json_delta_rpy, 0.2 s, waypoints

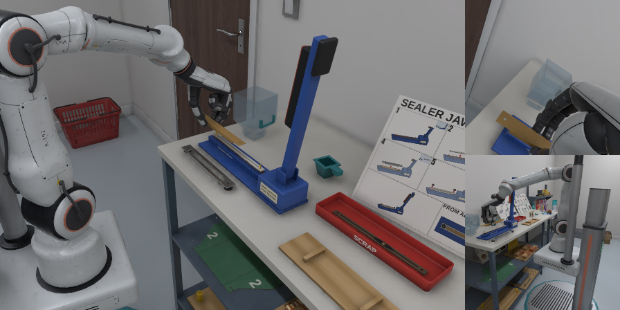R 517 257 122, 4 0 -100, 99 13 4, 19, tips 21 46 176, 34 86 178, 9 87 177, -14 61 79, -31 60 72. Base. Camera 98 -782 670, 37 77 -52, 90 -43 1

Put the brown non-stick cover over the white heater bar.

{"arm": {"position": {"x": 31.4, "y": -34.4, "z": -7.7}, "rotation": {"roll": -0.2, "pitch": -0.4, "yaw": -0.5}, "grip": 0.03, "thumb": {"thumb_x": 1.3, "thumb_y": 15.2, "thumb_z": -4.2}, "index": {"index_x": -1.3, "index_y": -8.0, "index_z": -2.3}, "middle": {"middle_x": -0.5, "middle_y": -7.3, "middle_z": -2.8}, "ring": {"ring_x": -0.3, "ring_y": 0.4, "ring_z": -0.2}, "little": {"little_x": 0.6, "little_y": -0.1, "little_z": -0.1}}}
